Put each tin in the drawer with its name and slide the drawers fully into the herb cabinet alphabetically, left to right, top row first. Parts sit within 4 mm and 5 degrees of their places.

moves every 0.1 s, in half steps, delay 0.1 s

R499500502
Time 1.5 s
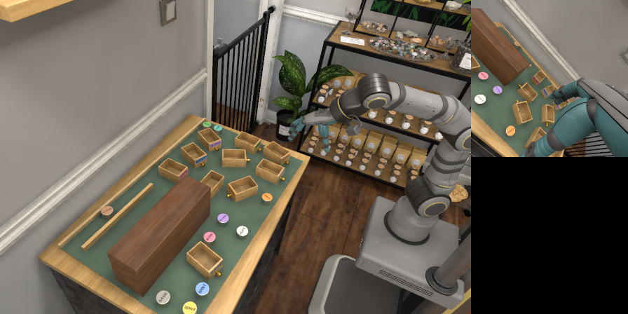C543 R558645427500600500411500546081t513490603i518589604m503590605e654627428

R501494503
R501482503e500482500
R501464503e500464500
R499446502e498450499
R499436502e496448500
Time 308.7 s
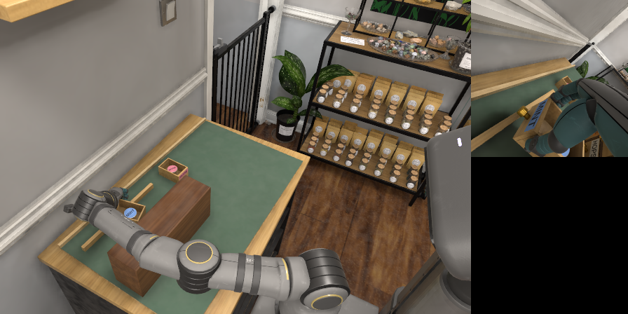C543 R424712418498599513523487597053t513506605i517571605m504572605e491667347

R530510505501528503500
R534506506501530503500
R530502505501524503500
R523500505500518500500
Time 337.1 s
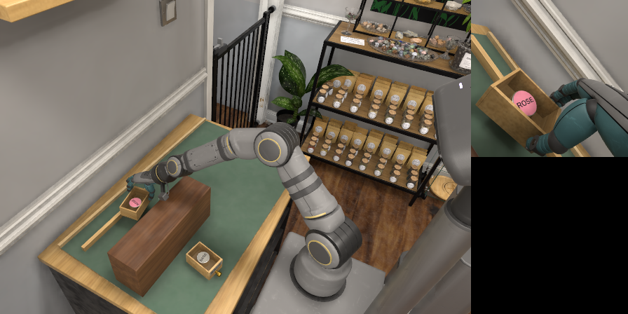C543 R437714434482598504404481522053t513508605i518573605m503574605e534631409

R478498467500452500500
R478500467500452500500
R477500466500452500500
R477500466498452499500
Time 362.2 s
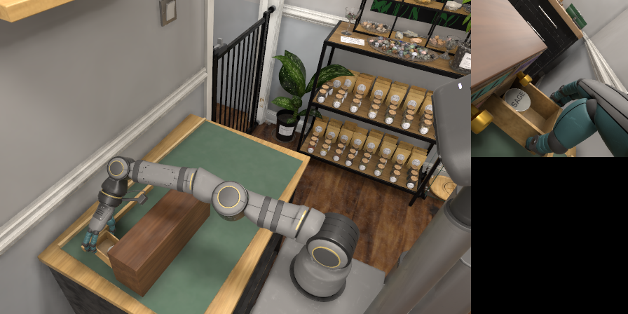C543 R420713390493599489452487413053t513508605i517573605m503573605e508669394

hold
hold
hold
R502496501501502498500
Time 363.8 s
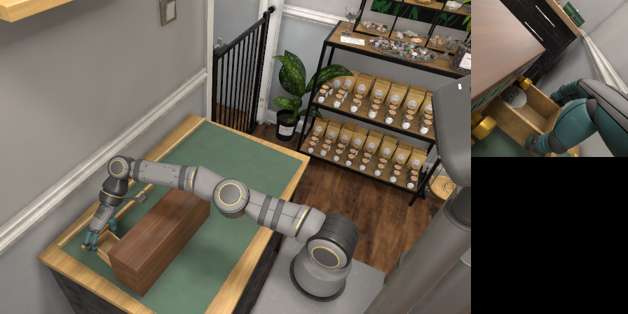C543 R422713390497599487449488415053t513508605i517573605m503573605e508668395

R504500498
R503498499
hold
hold
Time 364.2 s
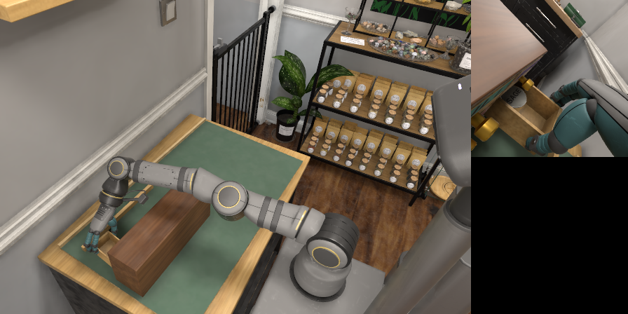C543 R422713390498599487450488414053t513508605i517573605m503573605e508669395

R500502500
R500506500e507496514
R500510500502500501500
R501510503501500503500
R499512502
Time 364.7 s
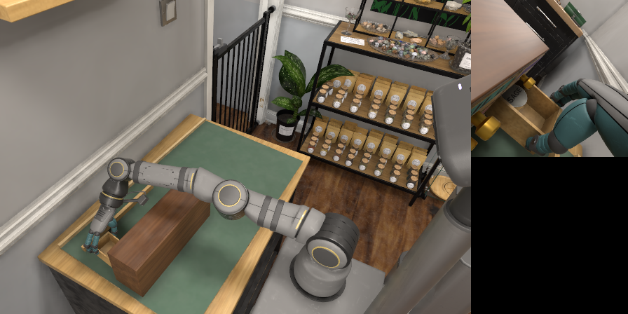C543 R422714390497599488450488414053t513508605i517573605m503573606e509668396

R498512503
R498512503502500501500
R499510502
R499508502501500503500
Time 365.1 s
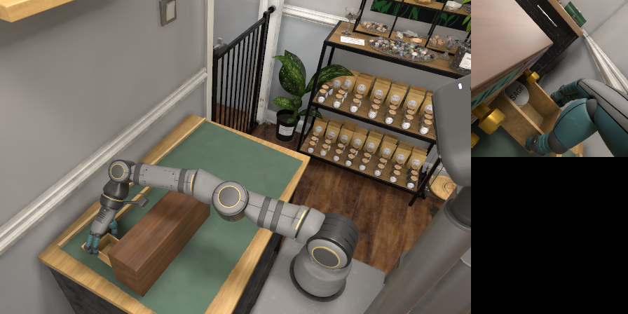C543 R422716390496599488450488414053t513508605i517573605m503573606e508670395

R501506503t500524496i501484499
R501504503
R502502501502500501500
hold
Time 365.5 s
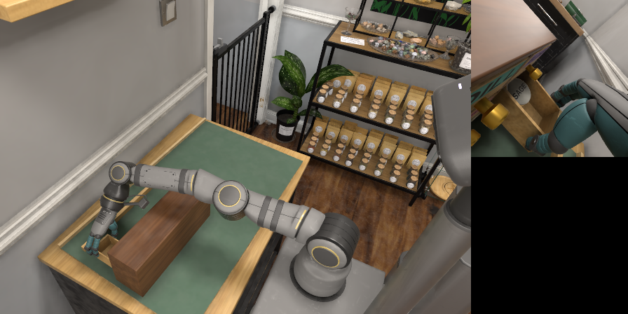C543 R421717390495599488450487414053t513508605i518573606m503573606e509670396

R501500503
hold
hold
hold
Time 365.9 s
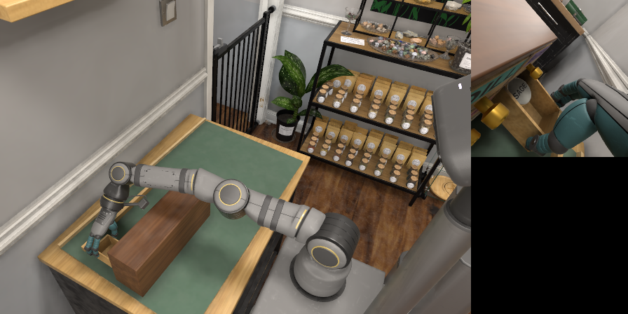C543 R421718390495599489450488414053t513508605i518573606m503573606e509670396

R502500501
R502502501
R502504501
hold
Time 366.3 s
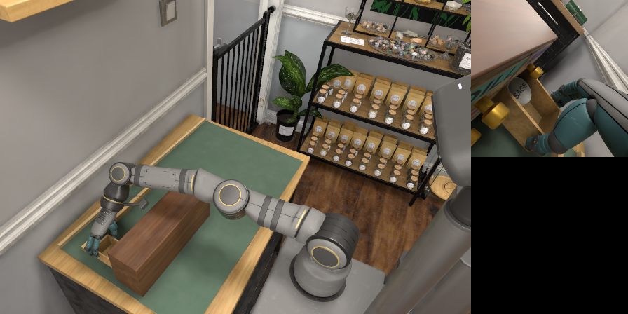C543 R421718390495599489450488415053t513508605i518573606m503573606e509670397

R502504501
hold
hold
hold
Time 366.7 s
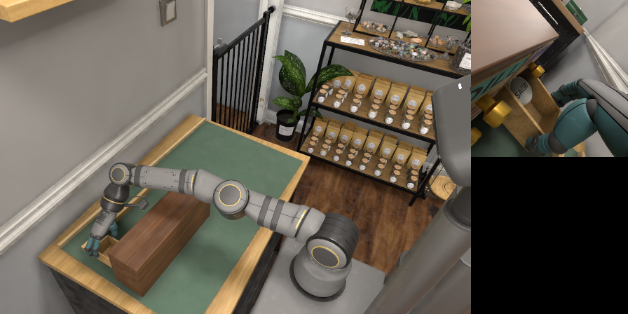C543 R421718390495599489450488415053t513508605i518573606m503573606e509670397

hold
R503498499
R506496499
R508494498
R509494497
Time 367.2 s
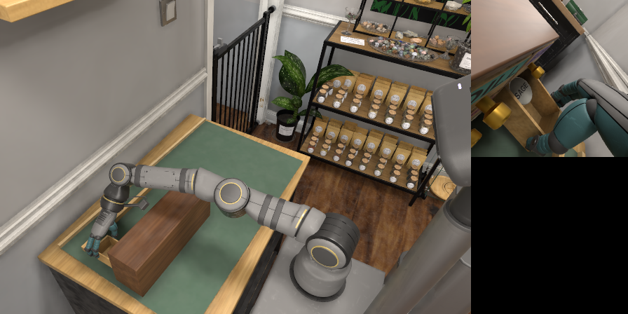C543 R421718390495599489450488414053t513508604i518573606m503573606e509669398

R511494498
R512494496
R512496496
hold
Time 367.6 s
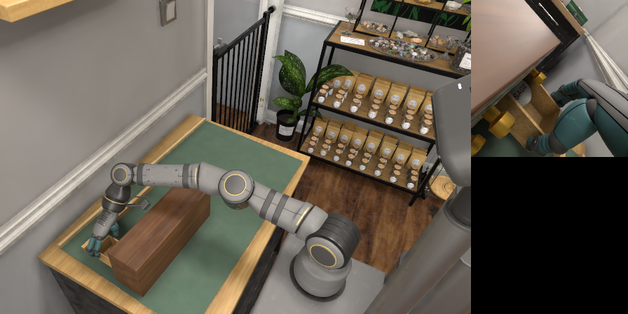C543 R423717389495599489450488415053t512508604i518573606m503573606e512665403

R507498500
hold
hold
R504500500
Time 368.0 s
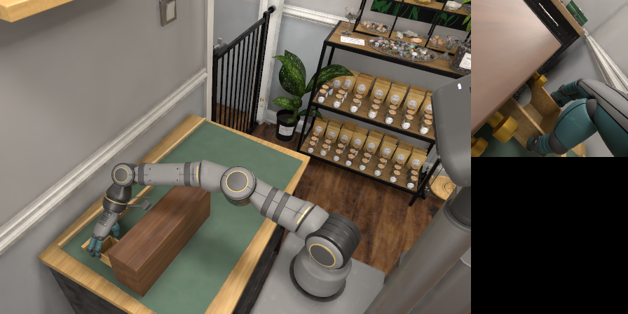C543 R423717389495599489449488415053t512508604i518574606m503574606e513665404

Rt502518498i499488500m500492499
Rt501506500i500496500m500497500
Rt500499500i500501500m500501500
Rt500499500i501501500m500501500
Rt500498500i501501500m500502500
Rt500498500i500502500m500502500
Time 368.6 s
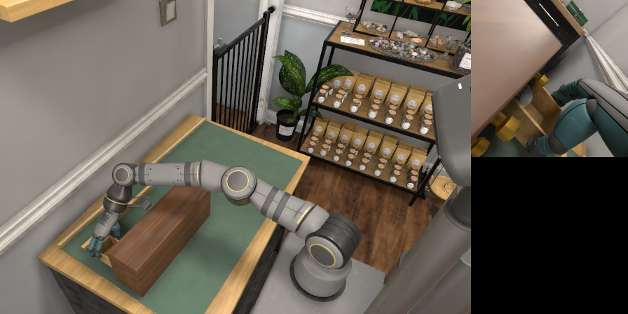C543 R424717389495599489450488414057t512506604i518576605m503575606e513665404

Rt500493500i500505500m500506500
Rt501492500i500507500m501506500
Rt501494500i500505500m501503500
Ri500501500m501500499
R499498502500502500500i500497500
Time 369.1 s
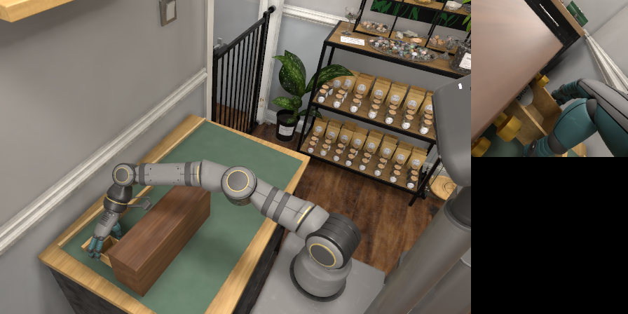C543 R424717389495599489450488414071t512499605i518583605m503581606e513665404

R488498507500510500500
R480498513500522500500
R468500520499534502500t500501500
R465500525499542502500
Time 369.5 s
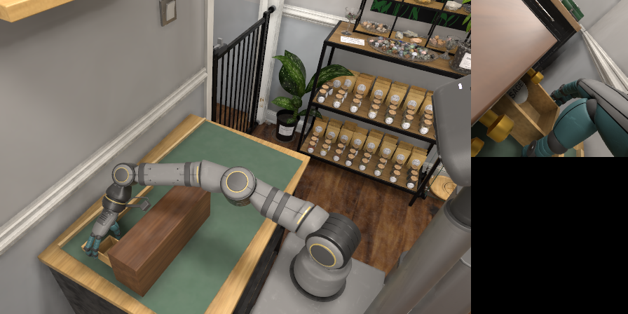C543 R421717390494599489441488420069t513498605i518580605m504580605e513664404

R465502525500546500500
R464502522500546500500
R460504517502546501500
R456506509502544501500
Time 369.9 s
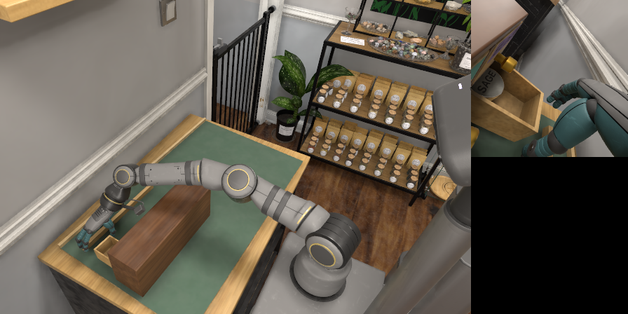C543 R414718394491599491422488439068t513499605i518580605m504580605e513663404

R449510491500538500500
R448512474500528500500
R465510466
R488506471499502502500
